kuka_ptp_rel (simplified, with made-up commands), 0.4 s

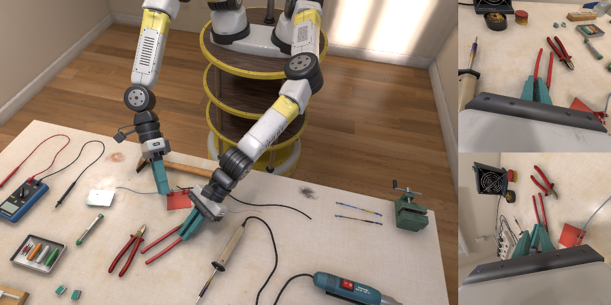R joints 2 58 -6 73 71 26 155, 883 -102 128, 61 42 -67, -40 -56 -72, 24. L joints 14 91 56 45 113 -21 -10, 949 -24 19, 64 -41 -64, -54 -84 0, 9. Camera 1274 208 851, -61 -18 -77, -28 96 0

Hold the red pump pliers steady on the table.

L: PTP_REL {A1 0.55, A2 -3.86, A3 -1.34, A4 3.72, A5 -0.63, A6 -0.49, A7 3.91}
L: GRIP(0.1)
